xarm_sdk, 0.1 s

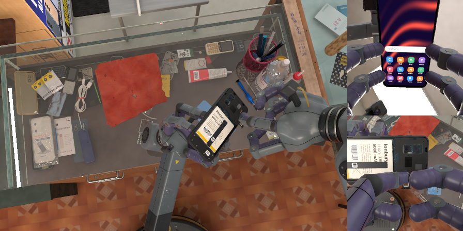R 607 235 1288, -16 61 -78, 97 -4 -23, 0, tips 0 0 176, 22 14 130, -22 13 130, -22 -14 130. L 530 281 1277, 20 -43 88, 15 90 40, 55, tips 22 36 170, 22 -38 171, -22 -38 171, -22 40 171. Camera 406 291 1952, 17 11 -98, 58 -81 1
right.set_servo_cartesian([607.2, 235.1, 1288.4, -163.6, -35.7, 78.1])
right.set_gripper_position(0)
right.move_thumb(0.1, -0.3, 176.5)
right.move_index(22.1, 13.9, 130.3)
right.move_middle(-22.1, 13.4, 129.8)
right.move_ring(-22.1, -13.5, 130.3)
left.set_servo_cartesian([529.6, 281.0, 1276.6, 24.6, 14.0, -3.2])
left.set_gripper_position(310)
left.move_thumb(22.1, 36.1, 170.4)
left.move_index(22.1, -38.4, 170.5)
left.move_middle(-22.1, -38.4, 170.8)
left.move_ring(-22.1, 39.9, 170.9)

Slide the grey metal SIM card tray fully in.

right.set_servo_cartesian([604.6, 219.3, 1279.0, -161.1, -44.8, 75.5])
right.move_thumb(0.6, -0.5, 176.5)
right.move_index(22.1, 13.8, 130.3)
right.move_middle(-22.1, 13.3, 130.5)
right.move_ring(-22.1, -13.8, 130.3)
left.set_servo_cartesian([529.3, 281.4, 1277.0, 24.5, 13.9, -3.2])
left.set_gripper_position(226)
left.move_thumb(22.1, 9.7, 160.0)
left.move_index(22.1, 2.2, 153.5)
left.move_middle(-22.1, 2.1, 154.2)
left.move_ring(-22.1, -2.5, 153.4)
